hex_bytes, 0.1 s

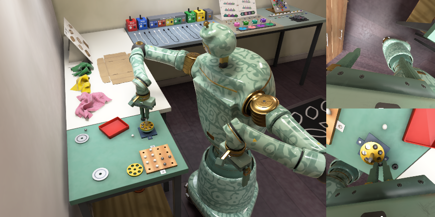R -126 847 1092, 0 100 0, -92 0 40, 13. L 232 788 663, 7 100 4, -50 0 87, 110. Base. Camera 924, -2 59 81, 100 4 0

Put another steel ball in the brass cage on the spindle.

8087F283A800800800E66800800800800800800000800800800
